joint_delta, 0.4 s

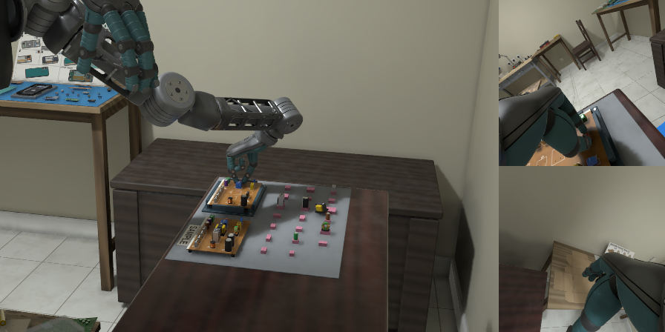R joints 98 24 -70 82 -118 93 -127, 633 -71 507, 0 0 -100, 100 0 0, 96, tips 15 -12 123, 21 106 124, 4 106 125, -13 107 122. L joints 39 30 86 44 -67 -107 132, 192 724 27, -6 -1 -100, 85 52 -5, 1, tips 16 -35 124, 16 -57 126, 7 -45 63, -10 -43 55. Torso joints 443. Base. Camera 1262 -611 682, -58 74 -34, 78 62 2

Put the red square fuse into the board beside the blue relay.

R500499500499500500500500t500500500 L506494496530498482486504t501504501i500498500m500500501r500500500 B500500500
